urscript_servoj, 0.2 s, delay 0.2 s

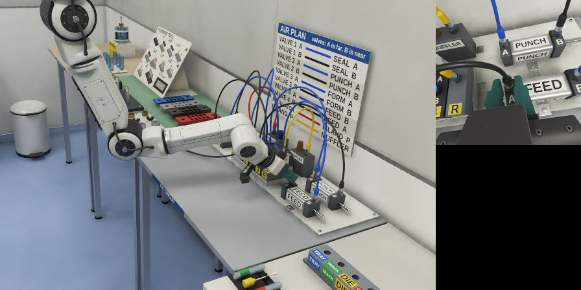R joints 22 15 25 90 15 -57 -27, 789 -418 935, 71 -32 -63, -41 -91 0, 20. Torso joints 607. Base. Camera -377 -982 1615, 73 53 -42, 61 -79 5
servoj([0.3804, 0.2670, 0.4298, 1.5641, 0.2533, -0.9909, -0.4653])
rq_move(200)
set_torso([0.607])
set_base([0.000, 0.000, 0.0000])

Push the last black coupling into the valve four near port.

servoj([0.3772, 0.2326, 0.4351, 1.6437, 0.2692, -1.0485, -0.4436])
set_base([0.000, 0.000, -0.0001])
